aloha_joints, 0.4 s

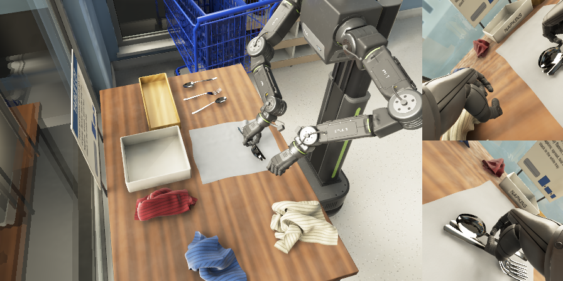R joints 50 -12 -96 70 14 -78 90, 427 187 822, 0 0 -100, 100 8 0, 0, tips 15 31 90, 16 44 91, 6 37 54, -9 36 48, -18 35 43. L joints -7 88 -35 120 21 -33 71, 391 383 878, 0 0 -100, -100 -1 0, 8, tips 15 -25 90, 15 -54 92, 6 -37 62, -8 -34 55, -18 -32 50. Torso joints 798. Base. Camera 791 1087 1906, -14 -66 -74, -97 25 -3
[-0.117, 1.538, -0.608, 2.087, 0.367, -0.574, 1.237, 0.10, 0.015, -0.025, 0.090, 0.015, -0.054, 0.092, 0.006, -0.037, 0.062, -0.008, -0.034, 0.055, -0.018, -0.032, 0.050, 0.868, -0.211, -1.672, 1.214, 0.243, -1.358, 1.568, 0.00, 0.015, 0.031, 0.090, 0.016, 0.044, 0.091, 0.006, 0.037, 0.054, -0.009, 0.036, 0.048, -0.018, 0.035, 0.043, 0.798, 0.000, 0.000, 0.000]

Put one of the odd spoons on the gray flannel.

[-0.116, 1.539, -0.608, 2.087, 0.369, -0.573, 1.236, 0.10, 0.015, -0.025, 0.090, 0.015, -0.054, 0.092, 0.006, -0.037, 0.062, -0.008, -0.034, 0.055, -0.018, -0.033, 0.049, 0.828, -0.220, -1.644, 1.182, 0.198, -1.342, 1.544, 0.00, 0.016, 0.035, 0.088, 0.017, 0.042, 0.089, 0.006, 0.037, 0.054, -0.009, 0.036, 0.048, -0.018, 0.035, 0.043, 0.798, 0.000, 0.000, 0.000]
